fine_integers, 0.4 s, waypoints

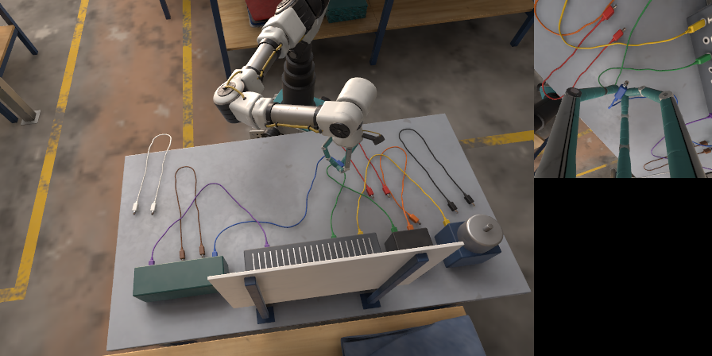R 397 -561 132, -1 -1 -100, -41 -91 1, 9, tips 0 -15 199, 5 7 197, -5 7 197. Base. Camera 506 -1121 1039, -27 40 -87, 88 47 -6
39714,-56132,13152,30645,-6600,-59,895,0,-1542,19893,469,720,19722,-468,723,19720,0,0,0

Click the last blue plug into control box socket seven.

39444,-48624,12291,31408,-1431,-78,0,0,-88,19389,-457,-357,19216,454,-261,19215,9,8,0
